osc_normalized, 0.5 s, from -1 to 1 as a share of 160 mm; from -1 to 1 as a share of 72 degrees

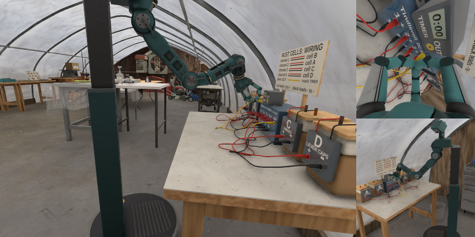R 658 -153 185, 50 -48 -73, -6 -85 52, 1, tips 0 -10 137, 5 3 134, -9 5 138. Base. Camera -56 -926 327, 31 92 -25, 95 -32 2

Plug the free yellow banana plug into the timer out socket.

[0.082, -0.040, 0.006, 0.000, 0.000, 0.000, 1.00, 0.000, 0.000, 0.000, 0.000, 0.000, 0.000, 0.000, 0.000, 0.000, 0.000, 0.000, 0.000]
